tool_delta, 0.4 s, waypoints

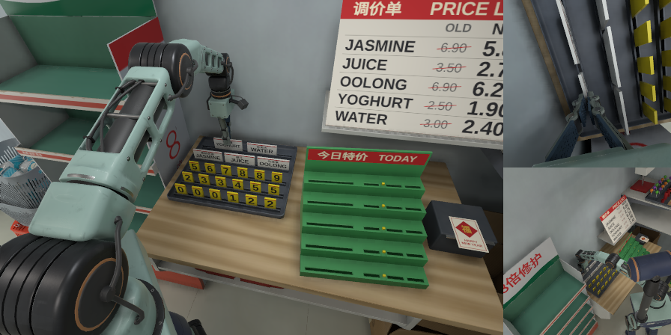R -121 598 801, -1 100 1, -24 1 -97, 5. Base. Camera 658, -4 68 73, 100 5 0

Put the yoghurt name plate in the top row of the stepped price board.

R519526432500500499495
